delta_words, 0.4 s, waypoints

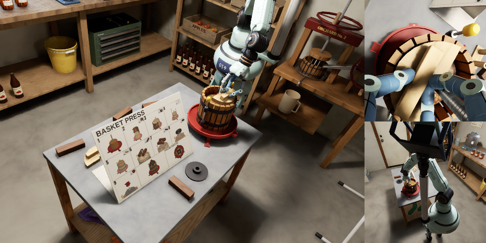R 309 645 966, -30 93 -21, -74 -9 67, 14, tips 0 -24 146, 8 8 143, -6 7 143. Base. Camera 1634, 10 66 74, 99 -15 0

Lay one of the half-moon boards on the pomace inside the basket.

R right 2 down 27 near 2 close 14t500511495i496495497m505494497 B500500500
